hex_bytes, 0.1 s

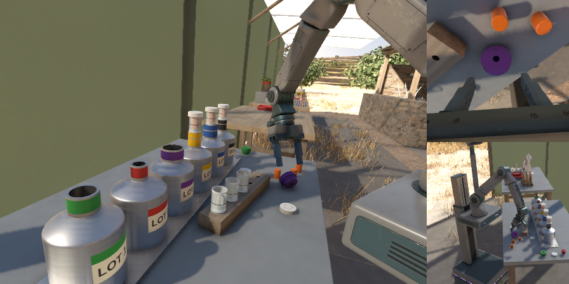R 266 251 701, 15 91 -39, 93 0 36, 70. Base. Camera 338, 2 27 96, 100 -6 0

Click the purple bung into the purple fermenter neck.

82C80186080D7FD81E5C8800800800
